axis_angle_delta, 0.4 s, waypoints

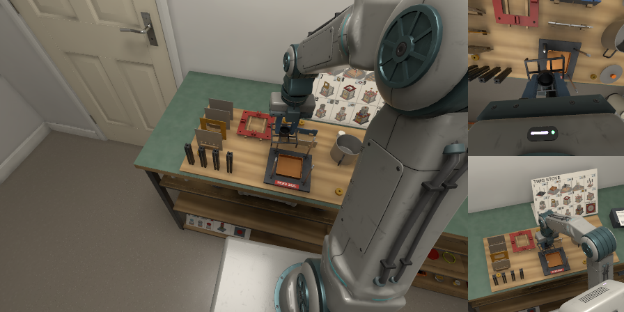R 477 105 199, 1 0 -100, 13 -99 0, 32. Camera -5 164 709, 57 11 -81, 19 -98 0

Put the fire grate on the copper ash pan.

position: -1.4 -4.7 -6.2; rotation: 0.00 0.05 -1.00 9.9; gripper: 2.6
